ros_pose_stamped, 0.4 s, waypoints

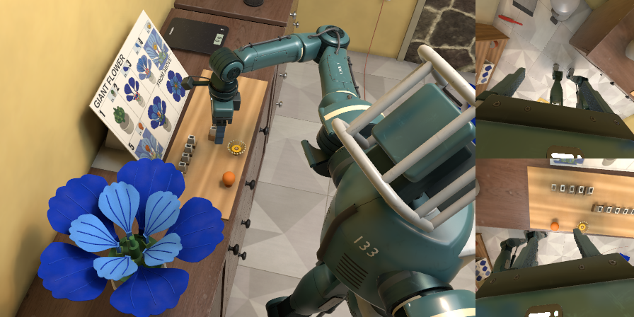R 274 -445 238, 7 0 -100, -13 -99 -1, 71. L 407 235 297, 0 0 -100, 0 -100 0, 110. Base. Camera 467 447 1242, -17 -61 -78, -98 21 5
right_pose: {position: {x: 0.2742, y: -0.4446, z: 0.2375}, orientation: {x: -0.997, y: 0.063, z: -0.035, w: 0.002}}
right_gripper: {position: 0.0708}
left_pose: {position: {x: 0.4070, y: 0.2347, z: 0.2975}, orientation: {x: 1.000, y: 0.000, z: 0.001, w: 0.001}}
left_gripper: {position: 0.1100}
base: {forward: 0.0000, left: 0.0000, turn_left: 0.000}

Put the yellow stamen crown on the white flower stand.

right_pose: {position: {x: 0.1999, y: -0.5346, z: 0.1292}, orientation: {x: -0.998, y: 0.063, z: -0.007, w: 0.001}}
left_pose: {position: {x: 0.4071, y: 0.2348, z: 0.2976}, orientation: {x: 1.000, y: 0.000, z: 0.001, w: 0.000}}
base: {forward: -0.0001, left: 0.0001, turn_left: 0.000}
